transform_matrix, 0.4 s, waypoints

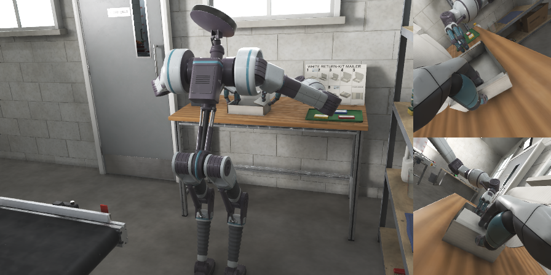R 740 -139 903, 5 54 -84, 8 83 55, 27, tips 21 34 153, 30 81 154, 6 82 154. L 759 117 865, -1 -4 -100, 8 100 -4, 7, tips 22 -44 152, 30 -71 154, 6 -71 154. Base. Camera -1723 -639 1519, 88 34 -33, 34 -94 -5
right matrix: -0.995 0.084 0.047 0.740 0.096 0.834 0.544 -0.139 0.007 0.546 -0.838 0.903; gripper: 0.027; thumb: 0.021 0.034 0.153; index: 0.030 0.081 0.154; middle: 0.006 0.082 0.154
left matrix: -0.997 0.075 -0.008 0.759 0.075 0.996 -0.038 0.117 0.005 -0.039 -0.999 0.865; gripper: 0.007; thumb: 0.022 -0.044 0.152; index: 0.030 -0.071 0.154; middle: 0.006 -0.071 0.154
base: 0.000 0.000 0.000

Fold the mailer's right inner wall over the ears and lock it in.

right matrix: -0.995 0.097 0.021 0.741 0.099 0.957 0.273 -0.134 0.006 0.274 -0.962 0.890; gripper: 0.028; thumb: 0.021 0.033 0.153; index: 0.030 0.082 0.154; middle: 0.006 0.083 0.154
left matrix: -0.997 0.075 -0.011 0.759 0.075 0.997 -0.035 0.117 0.009 -0.036 -0.999 0.861; gripper: 0.000; thumb: 0.023 -0.067 0.143; index: 0.029 -0.056 0.148; middle: 0.007 -0.060 0.149
base: 0.000 0.000 0.001
